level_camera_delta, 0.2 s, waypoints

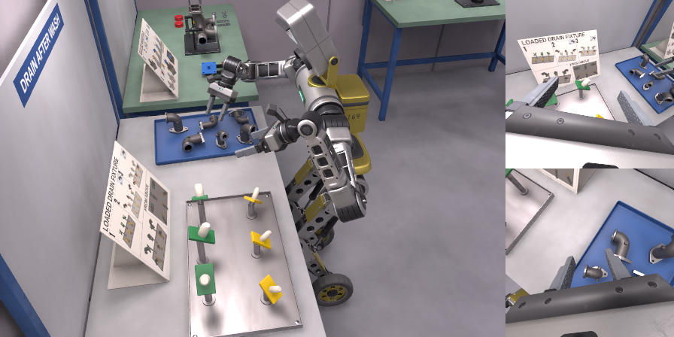R -181 990 1511, -38 83 -41, -81 -8 59, 56. L -37 801 1063, -83 49 27, 37 13 92, 110. Base. Camera 1176, -2 64 76, 100 3 0

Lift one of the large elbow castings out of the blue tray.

R480521512508517498500 B500500500
